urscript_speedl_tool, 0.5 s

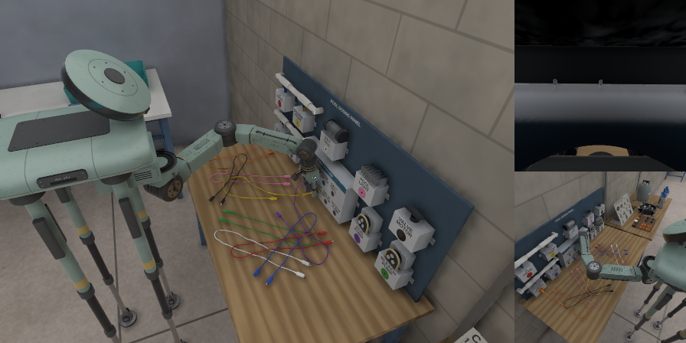R 247 1005 1096, 19 98 8, 36 0 -93, 30. Base. Camera 1072, 0 63 77, 100 0 0

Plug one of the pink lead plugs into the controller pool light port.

speedl(in_tool([-0.076, -0.068, -0.093, -0.03, -0.02, 0.18]), a=5)
rq_move(192)
set_base([0.000, 0.000, 0.000])
